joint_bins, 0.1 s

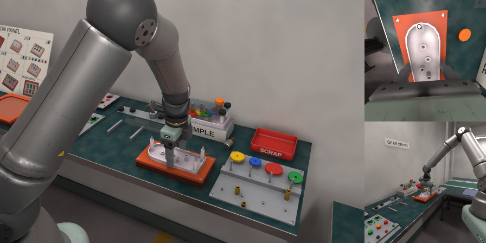R joints 82 35 41 115 -33 42 -75, 343 -344 41, 1 0 -100, 82 -58 1, 75. Torso joints 517. Base. Camera -342 -247 601, 83 -14 -54, -16 -99 0

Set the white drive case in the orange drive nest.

129 127 129 128 129 129 127 151 128 128 128 128
